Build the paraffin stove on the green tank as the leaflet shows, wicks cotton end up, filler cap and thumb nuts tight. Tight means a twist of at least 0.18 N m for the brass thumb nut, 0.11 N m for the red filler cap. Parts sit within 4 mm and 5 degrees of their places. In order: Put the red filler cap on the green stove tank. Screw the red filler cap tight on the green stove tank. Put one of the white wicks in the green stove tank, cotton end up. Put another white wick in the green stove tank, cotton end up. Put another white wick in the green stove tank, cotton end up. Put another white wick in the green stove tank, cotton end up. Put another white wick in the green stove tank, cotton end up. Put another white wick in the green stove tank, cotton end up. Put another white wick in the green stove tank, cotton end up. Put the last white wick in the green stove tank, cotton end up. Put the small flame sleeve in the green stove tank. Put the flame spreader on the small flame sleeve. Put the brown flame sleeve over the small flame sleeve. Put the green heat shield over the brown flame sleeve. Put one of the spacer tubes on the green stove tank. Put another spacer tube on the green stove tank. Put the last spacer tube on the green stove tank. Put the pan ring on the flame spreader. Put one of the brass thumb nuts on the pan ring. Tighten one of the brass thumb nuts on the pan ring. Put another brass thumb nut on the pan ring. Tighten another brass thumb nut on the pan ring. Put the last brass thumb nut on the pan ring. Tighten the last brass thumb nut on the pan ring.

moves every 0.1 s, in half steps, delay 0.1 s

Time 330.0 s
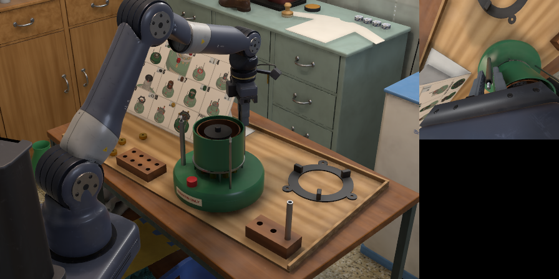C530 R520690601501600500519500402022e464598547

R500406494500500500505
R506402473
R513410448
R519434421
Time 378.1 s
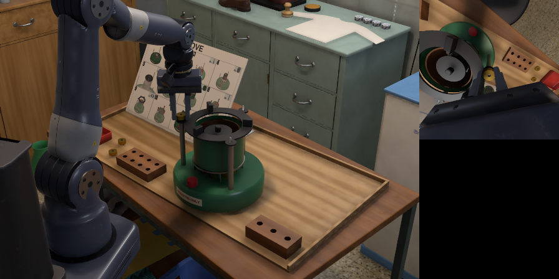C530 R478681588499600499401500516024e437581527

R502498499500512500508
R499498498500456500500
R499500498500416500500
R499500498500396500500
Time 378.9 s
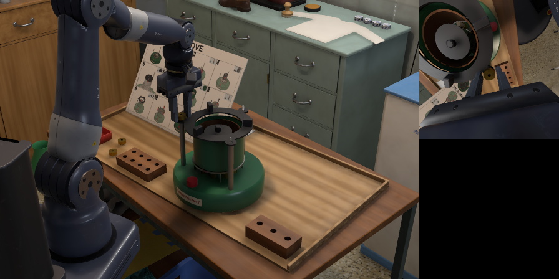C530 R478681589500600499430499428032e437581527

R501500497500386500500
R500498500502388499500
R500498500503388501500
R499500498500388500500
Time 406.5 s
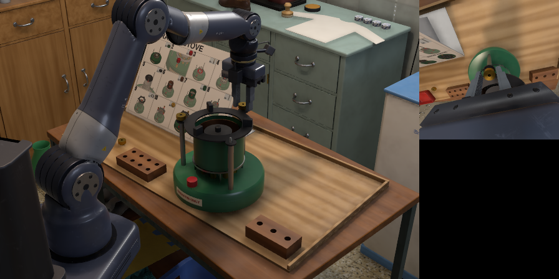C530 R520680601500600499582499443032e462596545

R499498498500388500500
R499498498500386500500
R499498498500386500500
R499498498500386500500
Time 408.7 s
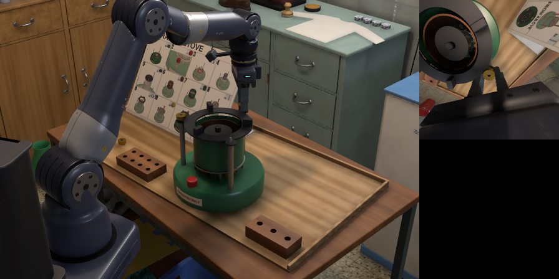C530 R520680601501600499509500600025e462596545

R499500498500612500500
R499500498500614500504
R499500498500614500500
R499500498500614500500
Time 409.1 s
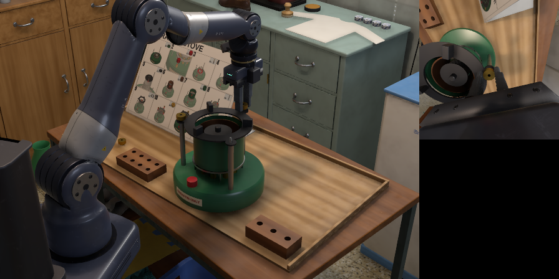C530 R520680601500600499574500567025e462596545

R499500498500612500500
R499500498502612499500
R497500499502614499500
R497500499500614500500
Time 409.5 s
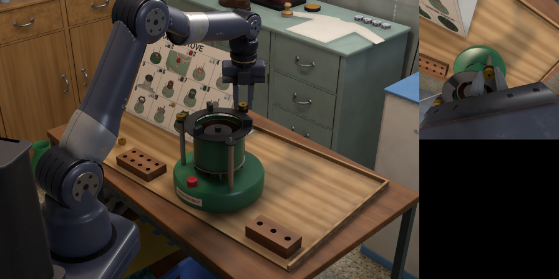C530 R520680601500600500597500476025e462596545

R497500499500612500500
R497500499500612500500
R497500499500612500500
R497500499500612500500
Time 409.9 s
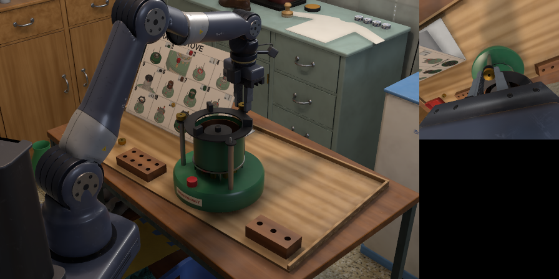C530 R520680601500600500554499416025e462596545

R497500499500614500500
R497500499500612500500
R497500499500614500500
R497500499500612500500
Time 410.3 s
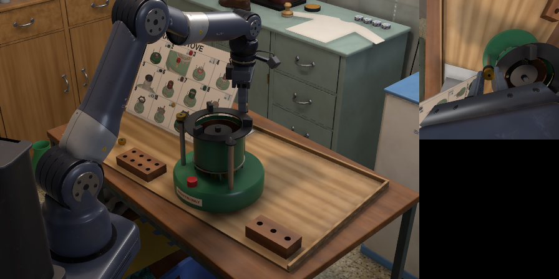C530 R520680601500600499462500407025e462596545

R497500499500614500500
R497500499500610500500
R497500499500612500500
R497500499500614500500
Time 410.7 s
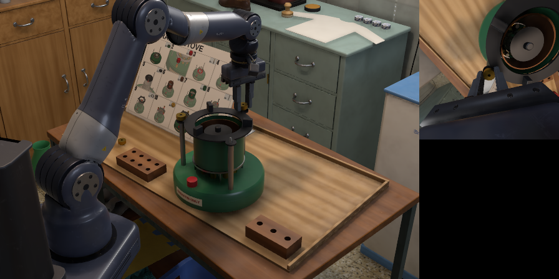C530 R520681601500600499405500468025e462596545

R497500499500608500500
R497500499500594500500
R497500499500568500514
R497500499500512500507
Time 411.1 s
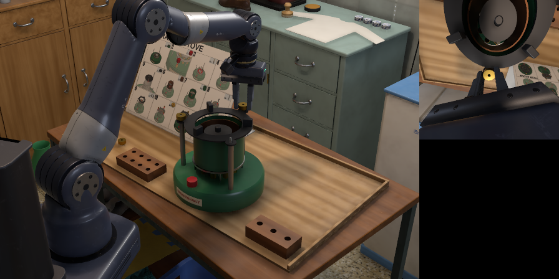C530 R520681601500600499407500536025e462596545

R500498500500456500500
R500498500500418500500
R499498498500396500500
R499498498500388500500
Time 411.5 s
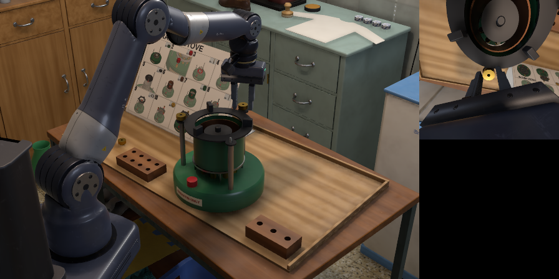C530 R519681601500600499400500504032e462596545

R499498498500388500500
R499500498500386500500
R499498498500386500500
R499498498500388500500
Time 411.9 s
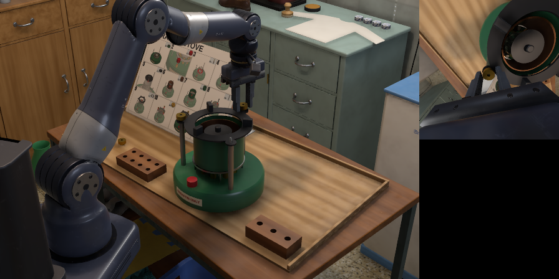C530 R520681601500600499424500435032e462596545

R499498498500388500500
R499498498500386500500
R499498498501388502500
R499500498499386503500
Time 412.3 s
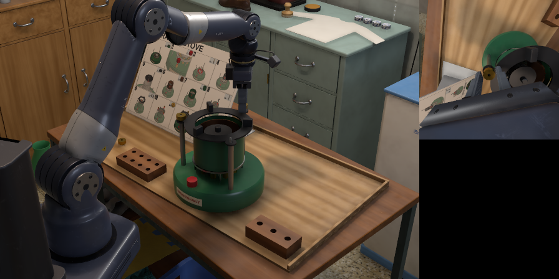C530 R520680601501600499511499401032e462596545

R499500498500388500500
R500498500500388500500
R499498498500390500500
R499500498500386500500
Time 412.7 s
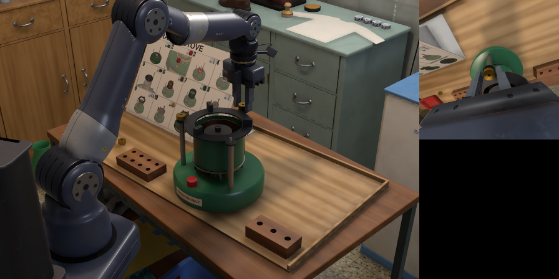C530 R520680601500600499575499434032e462596545

R499498498500388500500
R499498498500386500500
R497500499500388500500
R497500499500388500500
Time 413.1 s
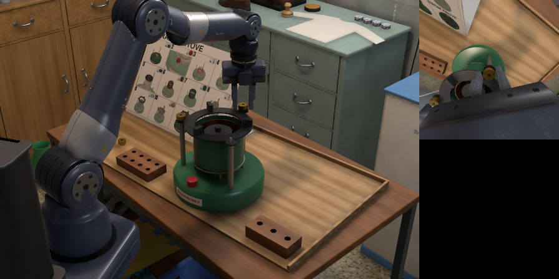C530 R520681601500600499599500515032e462596545

R500498500500388500500
R499498498500388500500
R499498498500388500500
R499498498500388500500
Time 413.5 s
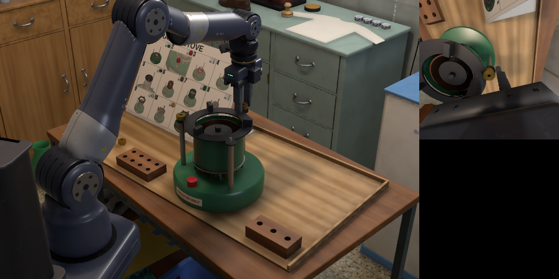C530 R520681601500600499545501589032e462596545

R499500498500388500500
R499500498500406500500
R499498498500430500500
R500498500500460500500
